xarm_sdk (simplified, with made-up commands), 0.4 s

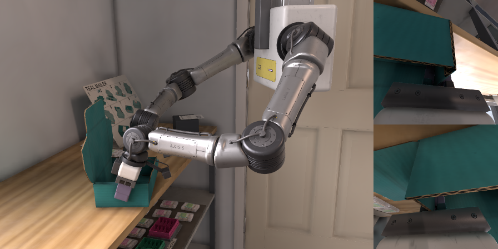R 578 83 27, 31 -4 -95, 14 99 0, 3. L 599 306 41, 34 -5 -94, 14 99 0, 10. Base. Camera 518 1241 483, -11 -96 -26, -99 12 -2
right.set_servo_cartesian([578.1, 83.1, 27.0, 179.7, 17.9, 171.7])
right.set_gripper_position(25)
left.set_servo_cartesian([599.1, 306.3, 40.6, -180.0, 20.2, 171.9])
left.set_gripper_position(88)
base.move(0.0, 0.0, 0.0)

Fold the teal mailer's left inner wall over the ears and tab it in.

right.set_servo_cartesian([577.2, 81.3, 22.0, 180.1, 18.8, 171.6])
right.set_gripper_position(4)
left.set_servo_cartesian([598.0, 305.5, 23.6, -180.3, 20.1, 171.5])
left.set_gripper_position(0)
